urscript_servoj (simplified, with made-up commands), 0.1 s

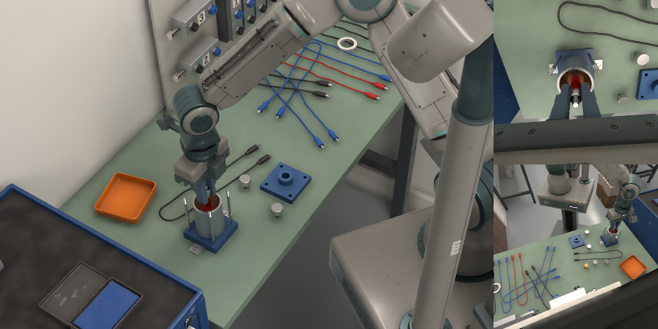R joints -16 42 53 106 -41 54 53, 341 404 124, -1 0 -100, 58 -81 -1, 15. Torso joints 513. Base. Camera -678 629 1336, 65 -20 -74, -34 -94 -5
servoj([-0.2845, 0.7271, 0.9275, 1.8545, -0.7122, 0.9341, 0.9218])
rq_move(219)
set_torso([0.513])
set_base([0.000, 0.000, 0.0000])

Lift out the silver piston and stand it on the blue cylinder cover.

servoj([-0.2766, 0.7141, 0.9384, 1.8523, -0.6993, 0.9454, 0.9134])
rq_move(254)
set_base([0.000, 0.000, 0.0001])
